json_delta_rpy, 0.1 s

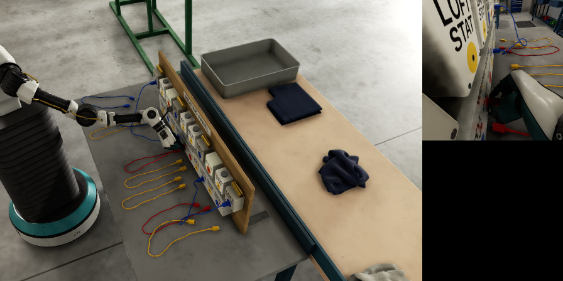R 535 -721 69, 56 -32 -76, -50 -87 0, 4, tips 9 35 123, 15 62 126, 7 45 63, -10 43 55, -22 42 51. Base. Camera -289 -1763 1506, 48 49 -72, 74 -67 4

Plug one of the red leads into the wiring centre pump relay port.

{"arm": {"position": {"x": -1.7, "y": 0.3, "z": -0.1}, "rotation": {"roll": 0.0, "pitch": 0.0, "yaw": 2.2}, "grip": 0.16, "thumb": {"thumb_x": 1.4, "thumb_y": -4.2, "thumb_z": 0.3}, "index": {"index_x": -0.5, "index_y": 2.6, "index_z": -0.5}, "middle": {"middle_x": 0.0, "middle_y": -1.0, "middle_z": 3.0}, "ring": {"ring_x": 0.0, "ring_y": -2.1, "ring_z": 2.1}, "little": {"little_x": -0.1, "little_y": -0.7, "little_z": 2.7}}}
